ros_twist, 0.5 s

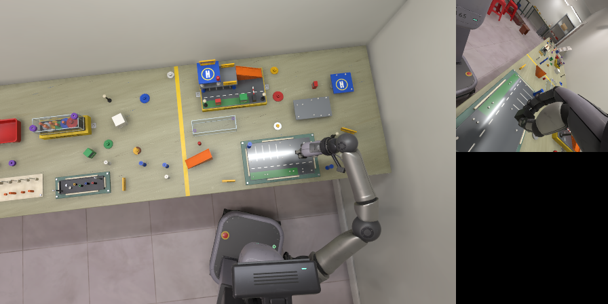R 503 -80 149, 0 0 -100, -21 98 0, 12, tips 13 27 105, 20 50 106, 6 51 105, -8 36 47. Base. Camera 264 167 1319, 16 4 -99, 22 -98 0

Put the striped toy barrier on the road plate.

twist: {linear: {x: 0.000, y: 0.002, z: 0.000}, angular: {x: 0.00, y: 0.00, z: 0.00}}
gripper: {position: 0.000}
thumb: {thumb_x: 0.000, thumb_y: 0.000, thumb_z: 0.000}
index: {index_x: 0.000, index_y: 0.000, index_z: 0.000}
middle: {middle_x: 0.000, middle_y: 0.000, middle_z: 0.000}
ring: {ring_x: 0.000, ring_y: 0.000, ring_z: 0.000}
cmd_vel: {linear: {x: -0.003, y: -0.037}, angular: {z: 0.002}}
